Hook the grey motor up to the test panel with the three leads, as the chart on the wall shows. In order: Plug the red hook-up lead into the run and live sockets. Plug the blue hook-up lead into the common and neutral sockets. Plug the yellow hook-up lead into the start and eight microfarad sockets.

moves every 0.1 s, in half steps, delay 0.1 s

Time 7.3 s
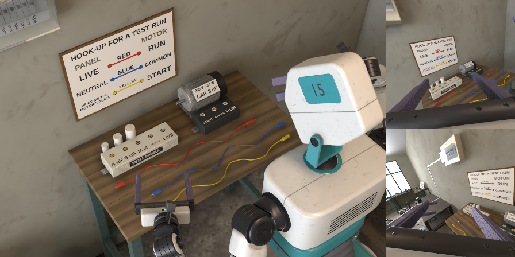C548 R555774532402521494503543590128e653813578 L473817487490516598599505509128e515863389

hold
R500496500 L500496500
R500482500e500482500 L500482500e500482500
R500466500e500466500 L500466500e500464500
R500454500e498454501 L500454500e497456499
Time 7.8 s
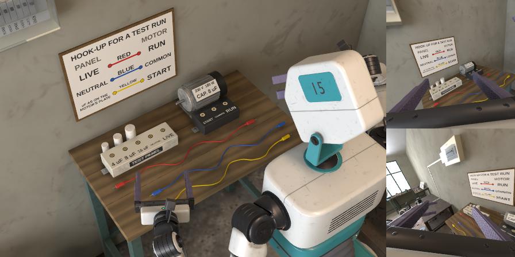C548 R555769532402521494503543590128e653809578 L473813487490516598599505509128e515859389

R500452500e497452502 L500450500e492454498
R500452500e497454502 L500452500e493456500
R500458500e500458500 L500460500e500460500
R500460500e502460499 L500462500e503462501
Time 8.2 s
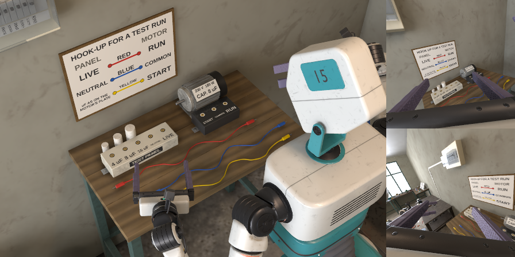C548 R555759532402521494503543590128e652798578 L473802487490517598599505509128e513850388

R500464500e502464499 L500464500e506464501
R500476500e506474499 L500476500e514470503
hold
hold
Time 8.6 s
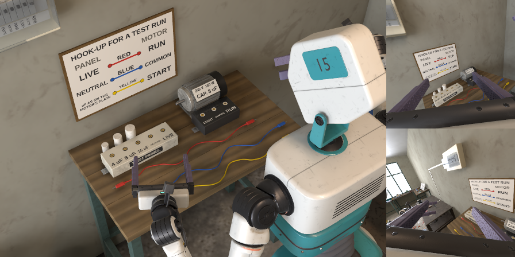C548 R555754532402521494503543590128e653793578 L473797487490516598599505509128e516843389

hold
hold
hold
L500498500 B500500502
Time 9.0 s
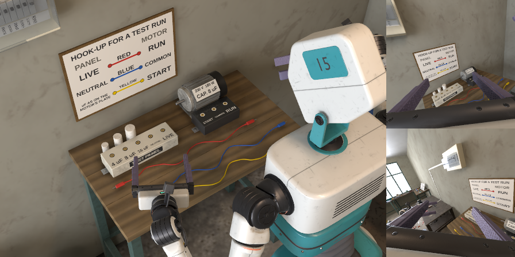C548 R555754532402521494503543590128e653793578 L473797487490516598599505509128e515844389

B500500513
B500500527
L499500498 B500500533
B500500526
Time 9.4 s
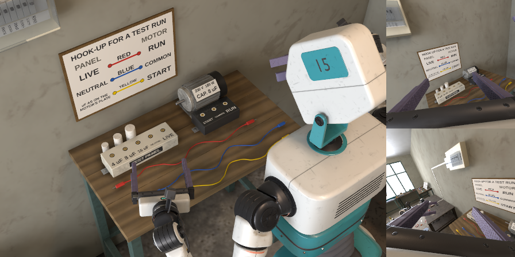C548 R550754529403521487497543590128e645793582 L471797479483516597599505516128e520844384

hold
L501500502
hold
hold
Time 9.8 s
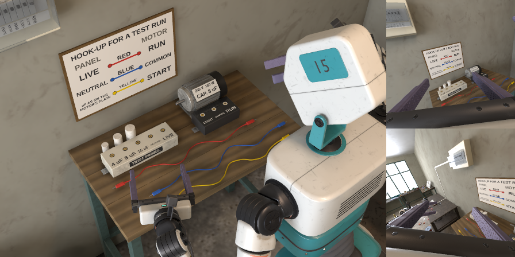C548 R549754528403521485496543590128e643793583 L471797477481516597598505518128e522844382

hold
R497514507500500493460 L494514509500500500460
R493530511500500486460 L485532517500500500460
R491542515502500480460 L476548527500500500460
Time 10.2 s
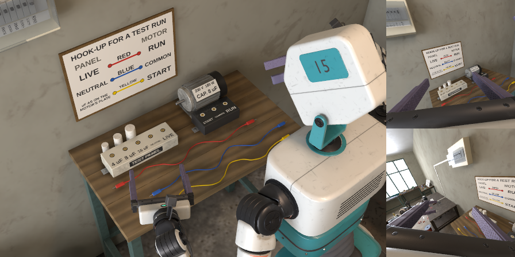C548 R548757530405526485498543590128e643793583 L469800479482516597598505518118e523845383

R491552520504500476500 L472558534497502502460
R492560524506498472460 L467568545485506507460
R493568526508496467460 L464574551476510510460
R493570526507496465468 L465574553471512511479
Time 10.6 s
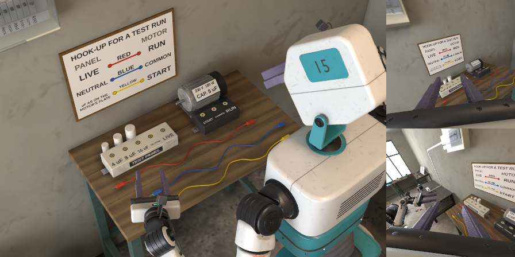C548 R546770535413546485505538592048e641792583 L462815488485525596599511512038e517844385

R496568524508494467500 L466566552470512512500
R498564523510492468500 L471558549469512515500
R499562524510492468500 L475550546467512516500
R497560525510490468500 L478546544468512513500
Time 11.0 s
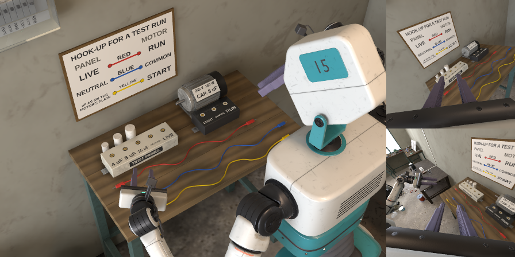C548 R545785540428568485508530595036e637791584 L455828500491545589597523498036e498835386

R498558527511488469500 L479542542468512513500
R497558525511486469500 L481536541469512515500
R497556525511486469500 L482532539469512515500
R497554525511486472500 L482532535471512514500
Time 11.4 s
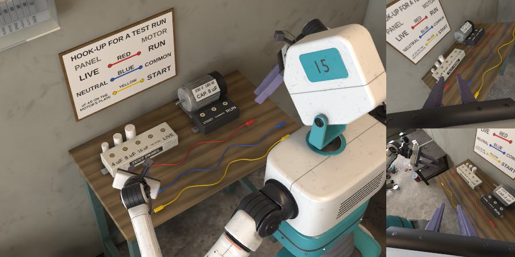C548 R545798546448584484504521598036e629791584 L451837509494564576594530482036e480819391

R495552527511486472500e481480500 L481530531471512514500e448472563
R494554528511484472500e484464501 L482526532471512514500
R493556530509484473500e478472499 L484526534470512512500
R491558531508484471500 L485526533470512512500
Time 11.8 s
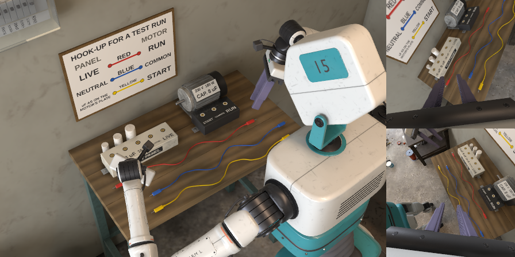C548 R543810552469594486495513599036e624786584 L447844516493580560588533466036e470817408

R490560532508482471500 L488526534471514514500
R488564534509482473500e467464492 L489526531469514515500
R487568536509482473500e467454492 L488524529469512515500
R489568542509484473500e455472488 L486522527471512514500
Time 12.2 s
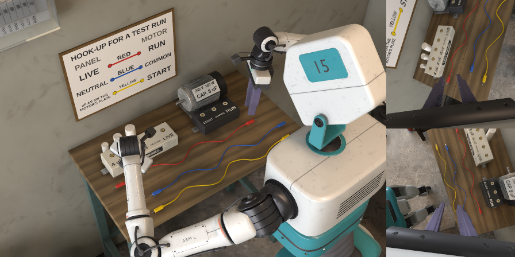C548 R541825559493599489484510598036e615780582 L445850523490591540580531449036e466817428

R491574541509482473500e447498486 L488524526470512512500
R493580545509482473500e447500484 L490528525468512513500
R495584548509484473500e441502481 L488524526469512515500
R500584552510484475500 L488526522471512514500
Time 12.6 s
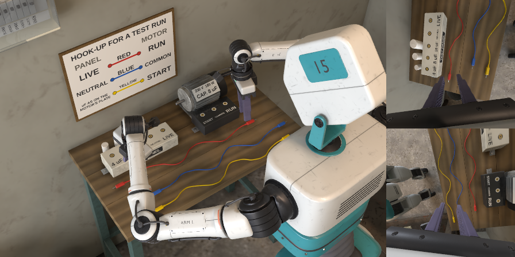C548 R539842570516599496473509596036e603780578 L442856529484597519572524435036e467815447

R503582554510484475500 L487526520471514514500
R507580557511484476500 L487532517471514514500
R507574557513484480500 L487530517472512513500
R509564556513486483500 L489528512474510511500
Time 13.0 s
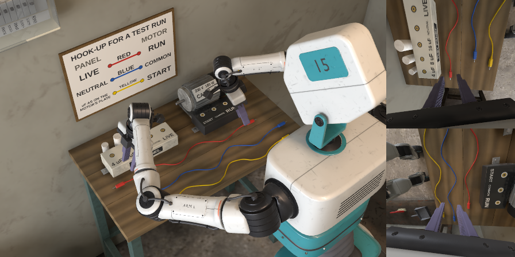C548 R541860582535594506463507592036e592787573 L439862533476597499562515423036e470811462

R509556556512488485500 L488528507476510510500
R507546552513488487500 L486528504478510509500
R504538547512488490500 L488526503482508509500
R500528542512488493500 L491526501485506507500
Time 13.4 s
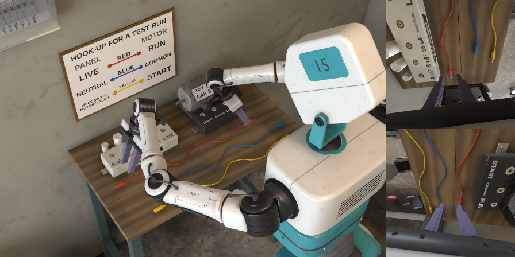C548 R542870594544588518455504589036e584793568 L436869534468593484556505417036e475809472

R499520536510490494500 L490524499487506506500
R497516530508492497500 L492520498492504505500
R498510523506494499500 L493516497495502503500
R497504511504496500500 L496510498497502502500
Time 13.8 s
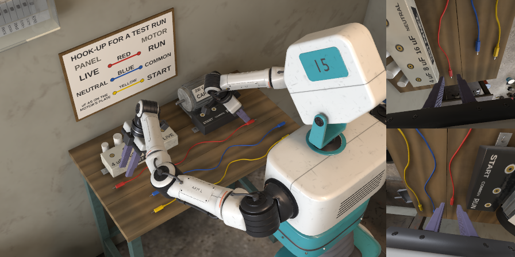C548 R542874601545585526450501586036e581795565 L434873534465591478554500416036e478809477

hold
hold
hold
hold
Re493486497
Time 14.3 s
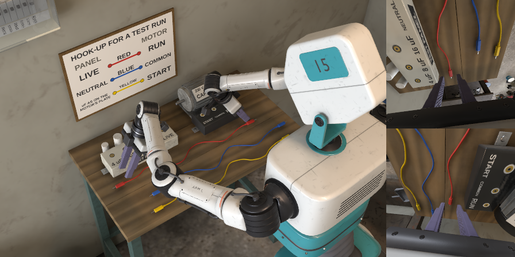C548 R542874601545585527449500586036e581795565 L434874534464591477553500415036e479809477

hold
R498500501
hold
hold
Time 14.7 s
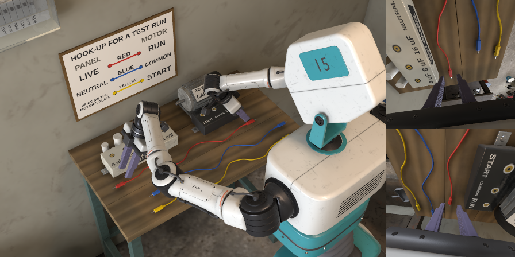C548 R542874601545585527449500586036e580794564 L434874534464591478553500415036e479809477

hold
R513514506500500500492 L491516494500498500492
R525530513 L481534488
R528540515499500498500 L478544488
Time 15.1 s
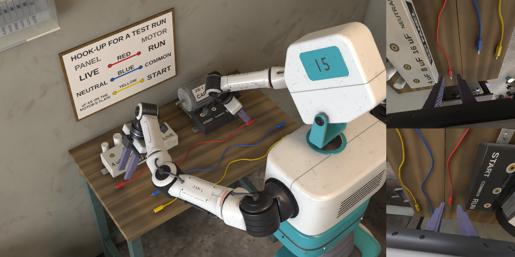C548 R545877603545585527449500586036e583795566 L432877532464591477554500416029e479810477

R525542513499498498500 L481546488500498500500
R520540509 L485542491
R511534507 L490532495
R508524505 L495524496
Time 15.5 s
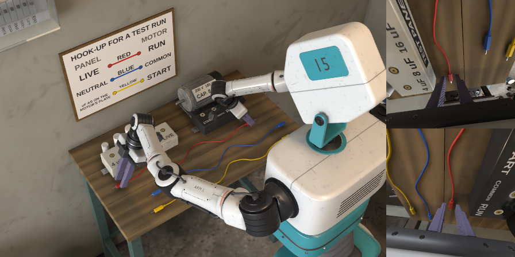C548 R549886605546585527448501586028e584800566 L429886530465591476555500416028e481812478

R501514502 L499516498
R500508500 L500508500
hold
hold
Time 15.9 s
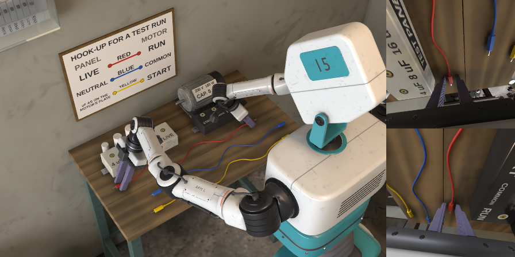C548 R549888605545585527448500586028e584801565 L429888530464591477555500416028e482812478

R500502500500500500472 L498504501500500500472
hold
hold
hold
L500504500
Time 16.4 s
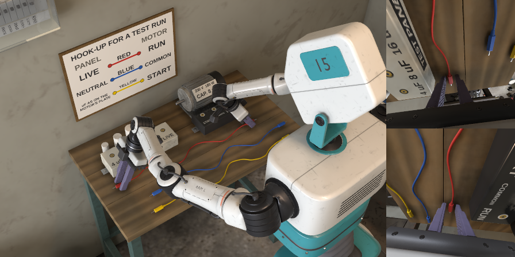C548 R549888605545585528448500585012e585800566 L429888530465591476555500416012e482812479

hold
hold
hold
R500488500 L501488502
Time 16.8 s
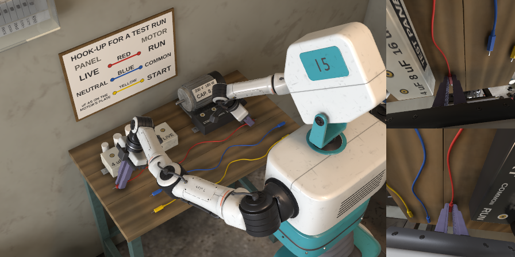C548 R549888605545585527448500586011e584801566 L429888530464590477555500416011e482812478

R498470501 L503472505502500499500
R495456503499504510500 L506456510508496495500
R492450505498508520500 L512450516516492488500
R488450507496512528500 L516450525523488483500
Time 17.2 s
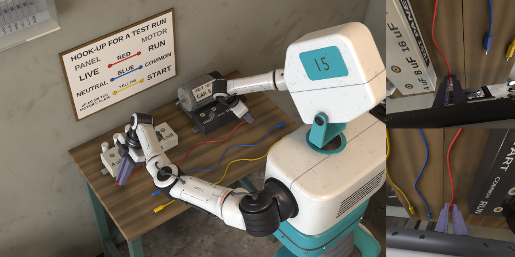C548 R548881606542587526450498587011e590794571 L430881532467592480556502417011e478810475

R485454507496514531500 L521454534526488481500
R485458510495516534500 L526460538527488483500
R481464512495516534500 L527466540529486482500
R481468512495514534500 L528470541528486480500
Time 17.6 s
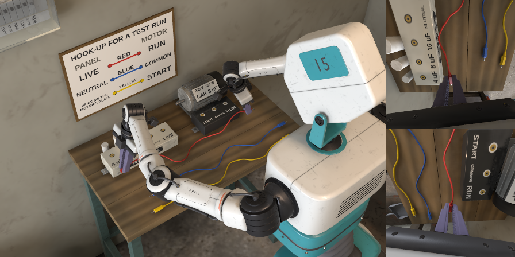C548 R545871608521596520462489592011e603787579 L435871540481598497565510424011e474808471

R481472512495514534500 L528474544528486480500
R480476513496514535500 L529476546529486482500e499514487
R480478513498514534500 L530478545531486481500
R479480511497514533500 L530482545531486481500
